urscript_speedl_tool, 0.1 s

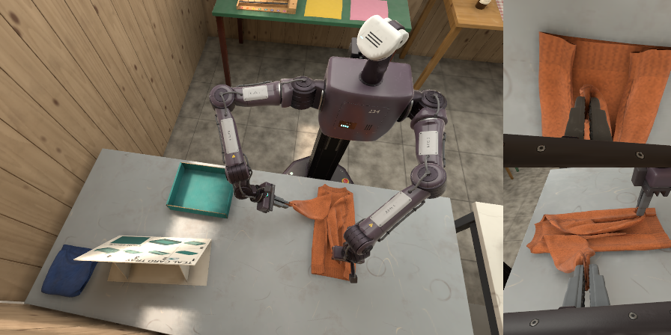R 108 1075 403, 82 56 -11, -13 0 -99, 6. L 334 1178 208, 1 100 6, -99 0 17, 6. Base. Camera 1231, -2 88 47, 100 3 0

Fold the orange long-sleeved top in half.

speedl(in_tool([0.000, 0.000, 0.000, 0.00, 0.00, 0.00]), a=5) # right
rq_move(246) # right
speedl(in_tool([0.011, 0.002, 0.008, 0.00, -0.01, 0.02]), a=5) # left
rq_move(212) # left
set_base([0.000, 0.000, 0.00])
